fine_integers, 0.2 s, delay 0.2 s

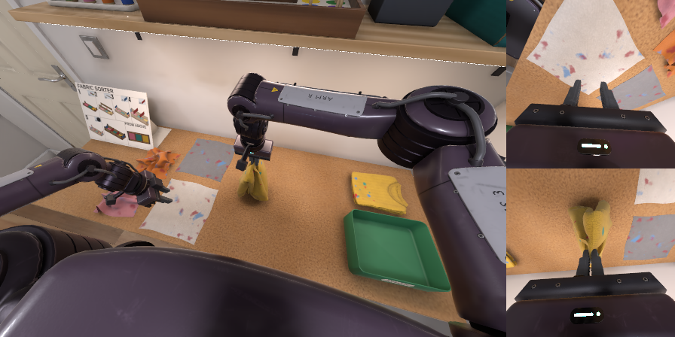R 486 111 240, 21 0 -98, 0 100 0, 4. L 325 412 131, 26 -17 -95, 75 65 9, 36. Base. Camera 125 23 711, 57 15 -81, 26 -97 0
48617,11060,24023,-33,29288,-14,357,32483,41246,13108,11925,25649,-655,3614,0,0,0

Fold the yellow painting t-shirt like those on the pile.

48615,11058,24041,-30,29288,13,231,32481,41244,13109,11927,25652,-656,3614,-23,12,-3
